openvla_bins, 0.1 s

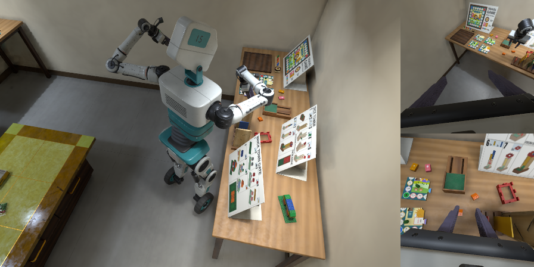R 377 -241 1749, 41 64 65, -30 77 -57, 50. L -177 -590 1630, 59 18 78, 50 68 -53, 128. Base. Camera 1391, 0 -61 -80

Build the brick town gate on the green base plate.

127 134 144 127 127 124 99 128 128 128 128 128 128 255 128 128 128
